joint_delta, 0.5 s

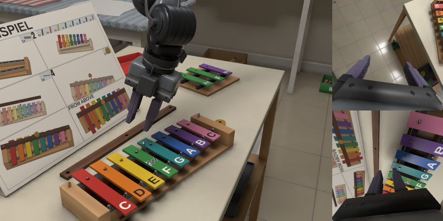R joints 36 29 -28 64 -68 -64 53, 583 -360 92, 19 -22 -96, -43 86 -28, 29. L joints 86 31 -118 113 -48 -35 -32, 457 93 164, 39 -15 -91, -26 -97 5, 94. Torso joints 530. Base. Camera 1030 160 474, -63 -62 -47, -71 70 2

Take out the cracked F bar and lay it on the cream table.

R494383587446677307876500 L500500500500501500499500
